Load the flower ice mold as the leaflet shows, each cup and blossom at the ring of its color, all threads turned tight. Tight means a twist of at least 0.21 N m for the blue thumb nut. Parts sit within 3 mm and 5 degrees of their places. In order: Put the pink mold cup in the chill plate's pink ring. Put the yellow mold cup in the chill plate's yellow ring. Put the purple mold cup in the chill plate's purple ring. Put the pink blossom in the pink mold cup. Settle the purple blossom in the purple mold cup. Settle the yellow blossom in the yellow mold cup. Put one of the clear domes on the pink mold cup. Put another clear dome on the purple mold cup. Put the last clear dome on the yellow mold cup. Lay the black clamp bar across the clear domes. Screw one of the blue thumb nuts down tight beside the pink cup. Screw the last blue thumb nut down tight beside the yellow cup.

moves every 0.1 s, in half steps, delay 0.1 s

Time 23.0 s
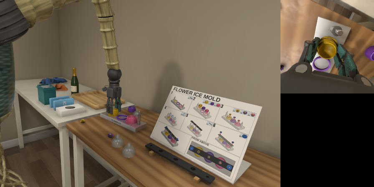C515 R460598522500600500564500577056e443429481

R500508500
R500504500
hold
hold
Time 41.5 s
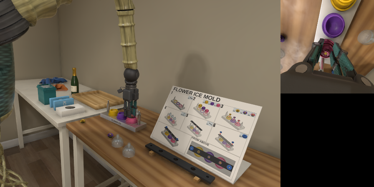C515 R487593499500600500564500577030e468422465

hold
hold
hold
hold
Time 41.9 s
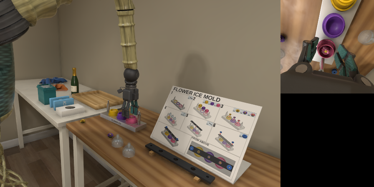C515 R487593499500600500564500577062e468422465

hold
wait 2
R496492495
R491482488
R481478474
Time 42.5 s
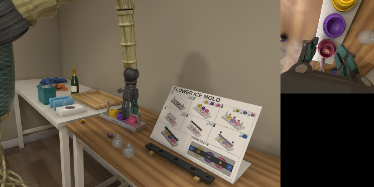C515 R487592498500600500564500577062e468421465

R472482459
R460490442
R453498431
R448510425
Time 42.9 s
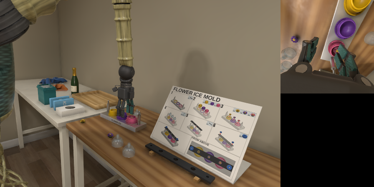C515 R478589486500600500564499577062e465414462

R444516423
R448518428
R455518436
R461520445
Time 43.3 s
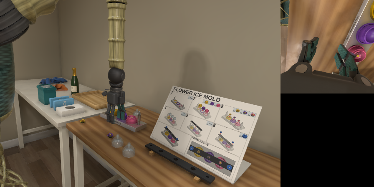C515 R469592472500600501564499577062e463415463

R470520453
R477518465
R484516473
R489512484
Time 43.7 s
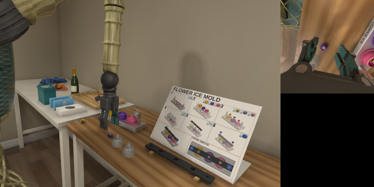C515 R462597463500600500564500577062e463419466

R494510494e508512503
hold
R500502500
R500500500
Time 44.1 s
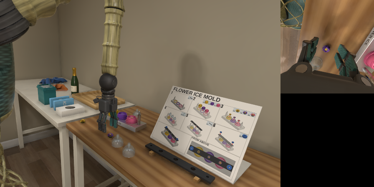C515 R462598462500600500564500577062e464420467

hold
R500502500500500500484
R500514500
R499526502
R499532502
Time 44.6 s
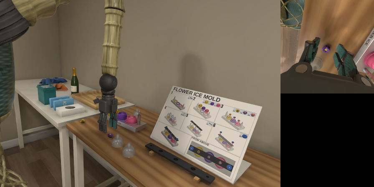C515 R462600462500600500564500577046e465424468

R500530500
R500520500
R500512500
hold
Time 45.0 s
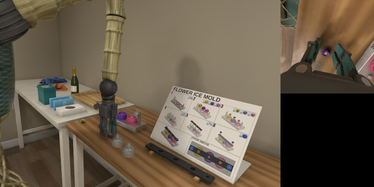C515 R462606462500600500564500577046e466429471

hold
R498500499
hold
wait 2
R500498500500500500485
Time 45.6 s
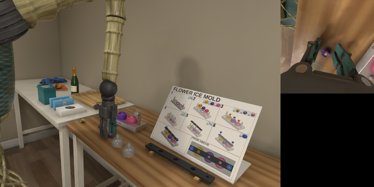C515 R462606462500600500564500577046e466429471

hold
hold
hold
R497500501500500500497
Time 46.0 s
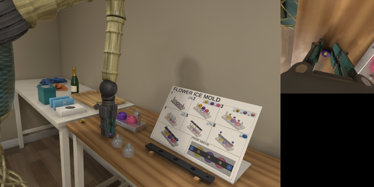C515 R462606462500600500564500577032e466429471

hold
R500500500500500500496
R500500500500500500490
R500500500500500500510
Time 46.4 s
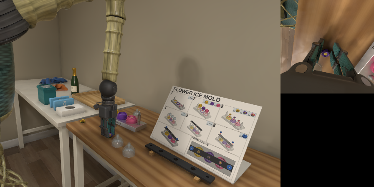C515 R462606462500600500564500577028e466429471

R500500500500500500490
R500500500500500500505
hold
hold
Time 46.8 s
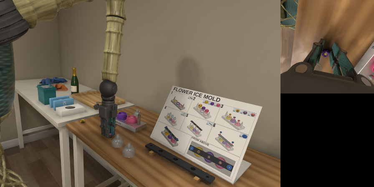C515 R462606462500600500564500577032e466429471

hold
R500500500500500500496
R500498500
R500486500
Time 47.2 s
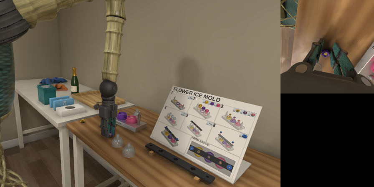C515 R462606462500600500564500577030e466429471

R499472502
R501460510
R503452521
R508450545
